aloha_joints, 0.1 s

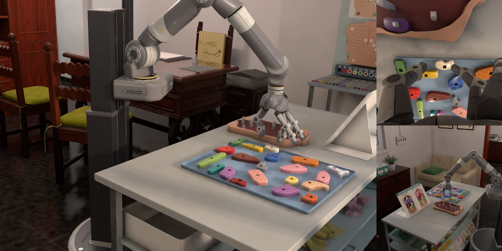R joints 20 42 16 97 -29 50 20, 628 -84 887, 0 0 -100, 87 -50 0, 58, tips 0 -42 176, 30 124 157, 0 39 178, -30 124 157. Torso joints 783. Base. Camera 596 -1759 1450, -17 93 -31, 98 19 4
[0.355, 0.741, 0.277, 1.699, -0.504, 0.866, 0.355, 0.38, 0.000, -0.042, 0.176, 0.030, 0.124, 0.157, 0.000, 0.039, 0.178, -0.030, 0.124, 0.157, 0.783, 0.000, 0.000, 0.000]

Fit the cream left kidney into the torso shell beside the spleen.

[0.384, 0.769, 0.273, 1.666, -0.505, 0.861, 0.312, 0.38, 0.000, -0.041, 0.176, 0.030, 0.124, 0.157, 0.000, 0.040, 0.178, -0.030, 0.124, 0.157, 0.783, 0.000, 0.000, 0.000]
